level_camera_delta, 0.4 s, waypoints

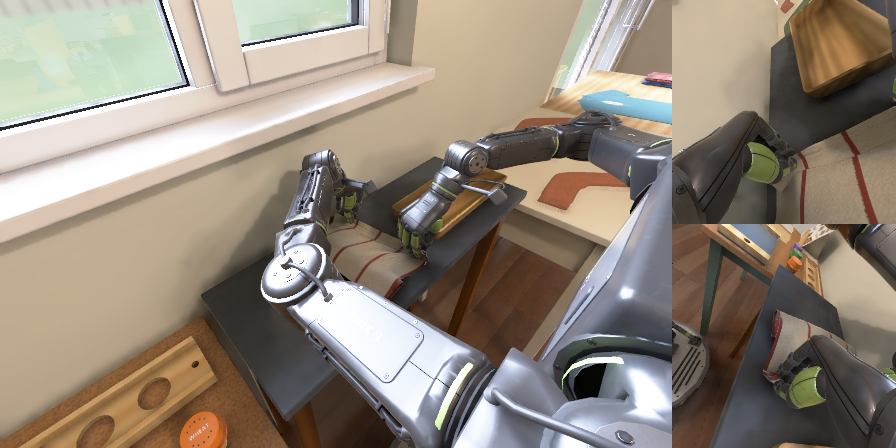R 168 503 495, 1 100 0, -87 0 -49, 0, tips 15 39 123, 21 52 126, 5 49 125, -12 48 122, -28 50 109. L 21 502 631, -2 100 3, -51 1 -86, 0, tips 18 -35 125, 21 -49 125, 4 -44 124, -13 -47 122, -28 -49 110. Base. Camera 532, -3 64 77, 100 4 0

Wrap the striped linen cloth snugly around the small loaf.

R499493499500500500593t500454501i500548501m500553501r499554500l498547497 L499491499500500500534t498513500i501477500m500473501r500476501l500476500 B500500500
